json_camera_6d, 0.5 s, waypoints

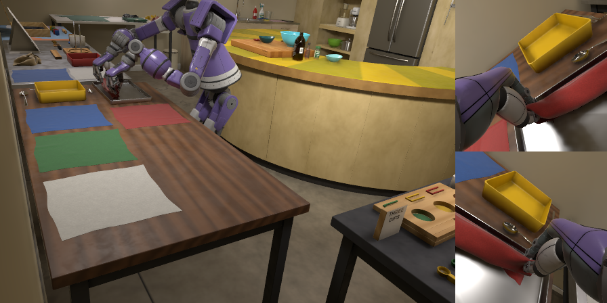R -639 -366 1849, -9 91 41, -86 14 -50, 0, tips 14 36 125, 24 49 125, 5 50 126, -10 43 55. L -523 -282 1683, -9 91 41, 86 -14 50, 0, tips 14 -35 125, 24 -47 124, 6 -48 125, -10 -43 56. Base. Camera 1409, 8 -91 -41
{"right": {"position": [-0.639, -0.366, 1.849], "rotation": [0.511, 0.395, -0.763, -0.855, 0.145, -0.498], "gripper": 0.000, "thumb": [0.014, 0.036, 0.125], "index": [0.024, 0.049, 0.125], "middle": [0.005, 0.050, 0.126], "ring": [-0.010, 0.043, 0.055]}, "left": {"position": [-0.523, -0.282, 1.683], "rotation": [-0.511, -0.391, 0.766, 0.855, -0.142, 0.498], "gripper": 0.000, "thumb": [0.014, -0.035, 0.125], "index": [0.024, -0.047, 0.124], "middle": [0.006, -0.048, 0.125], "ring": [-0.010, -0.043, 0.056]}, "base": [0.000, 0.000, 0.000]}

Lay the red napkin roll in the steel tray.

{"right": {"position": [-0.636, -0.366, 1.851], "rotation": [0.511, 0.396, -0.763, -0.855, 0.147, -0.497], "gripper": 0.000, "thumb": [0.017, 0.055, 0.119], "index": [0.021, 0.040, 0.122], "middle": [0.005, 0.042, 0.122], "ring": [-0.010, 0.043, 0.056]}, "left": {"position": [-0.521, -0.280, 1.685], "rotation": [-0.510, -0.391, 0.766, 0.856, -0.144, 0.497], "gripper": 0.000, "thumb": [0.017, -0.050, 0.120], "index": [0.022, -0.040, 0.122], "middle": [0.005, -0.041, 0.122], "ring": [-0.010, -0.042, 0.056]}, "base": [0.000, 0.000, 0.000]}
